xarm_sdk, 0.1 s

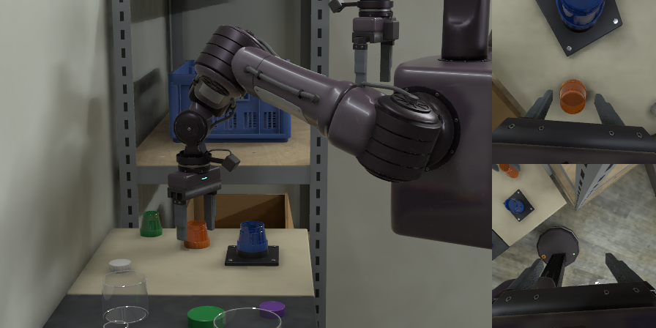R 301 -225 323, 0 0 -100, 0 -100 0, 110. L 572 10 34, 0 0 -100, 8 100 0, 74. Base. Camera -328 1260 504, 52 -83 -21, -85 -53 -1
right.set_servo_cartesian([301.2, -225.1, 323.1, -179.8, 0.1, 0.0])
right.set_gripper_position(850)
left.set_servo_cartesian([572.2, 10.2, 34.3, -180.0, -0.2, 175.6])
left.set_gripper_position(571)
base.move(0.0, 0.0, 0.0)

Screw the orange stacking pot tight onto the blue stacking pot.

right.set_servo_cartesian([301.2, -225.1, 323.1, -179.9, 0.1, 0.0])
left.set_servo_cartesian([573.1, 10.1, 19.5, -179.9, 0.0, 175.6])
base.move(0.1, 0.0, 0.0)
